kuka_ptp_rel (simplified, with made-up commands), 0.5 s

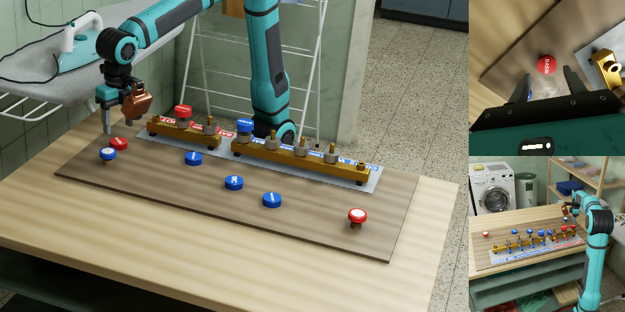R joints 12 9 96 0 75 -87, 726 -137 77, 0 0 -100, -97 26 0, 63. Base. Camera 2171 1005 1004, -77 -42 -48, -50 86 6

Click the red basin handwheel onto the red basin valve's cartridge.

PTP_REL {A1 0.00, A2 0.89, A3 3.09, A4 0.05, A5 -3.90, A6 0.49}
